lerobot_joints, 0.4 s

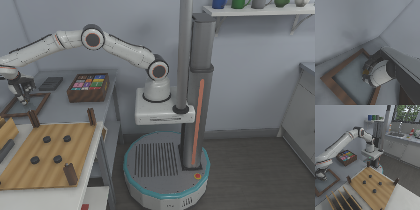R joints -12 52 57 -63 85 71, 810 30 818, -1 0 -100, 32 -95 0, 13, tips 22 49 176, 34 84 178, 8 83 177, -14 57 89, -30 56 80. Torso joints 394. Base. Camera 100 1063 1441, -3 -83 -55, -100 5 -1
{"j1.pos": -12.2, "j2.pos": 51.5, "j3.pos": 56.8, "j4.pos": -63.5, "j5.pos": 85.2, "j6.pos": 71.4, "grip.pos": 10, "thumb_x.pos": 21.5, "thumb_y.pos": 48.8, "thumb_z.pos": 176.1, "index_x.pos": 34.0, "index_y.pos": 83.5, "index_z.pos": 178.2, "middle_x.pos": 8.1, "middle_y.pos": 83.2, "middle_z.pos": 177.1, "ring_x.pos": -13.8, "ring_y.pos": 56.9, "ring_z.pos": 89.3, "little_x.pos": -29.7, "little_y.pos": 56.4, "little_z.pos": 80.4, "t1.pos": 393.7, "forward.pos": 0.0, "left.pos": 0.0, "turn_left.pos": 0.0}

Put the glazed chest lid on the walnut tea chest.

{"j1.pos": -11.7, "j2.pos": 42.7, "j3.pos": 66.3, "j4.pos": -63.4, "j5.pos": 84.4, "j6.pos": 72.0, "grip.pos": 0, "thumb_x.pos": 24.0, "thumb_y.pos": 73.9, "thumb_z.pos": 167.5, "index_x.pos": 31.2, "index_y.pos": 68.5, "index_z.pos": 173.7, "middle_x.pos": 8.0, "middle_y.pos": 71.8, "middle_z.pos": 172.8, "ring_x.pos": -14.1, "ring_y.pos": 58.1, "ring_z.pos": 82.7, "little_x.pos": -29.7, "little_y.pos": 58.1, "little_z.pos": 75.2, "t1.pos": 393.9, "forward.pos": -0.1, "left.pos": 0.1, "turn_left.pos": 0.0}
